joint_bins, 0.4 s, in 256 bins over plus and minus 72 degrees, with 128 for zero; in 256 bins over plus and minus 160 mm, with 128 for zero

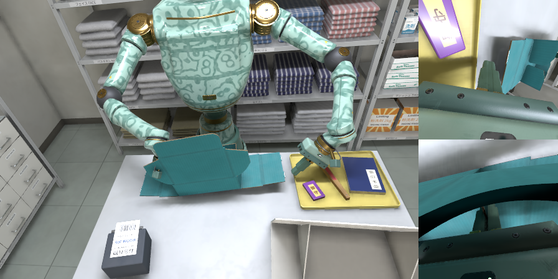R joints 62 27 -76 81 97 -93 78, 485 -119 34, -4 15 -99, 1 -99 -15, 2. L joints 52 57 -68 74 134 -67 10, 492 311 53, 13 -64 -75, -11 -77 63, 0. Torso joints 381. Base. Camera 1160 119 827, -74 -11 -66, -4 99 -11

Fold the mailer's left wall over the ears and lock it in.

130 125 125 127 127 124 133 0 130 127 122 138 120 140 134 0 128 128 128 128
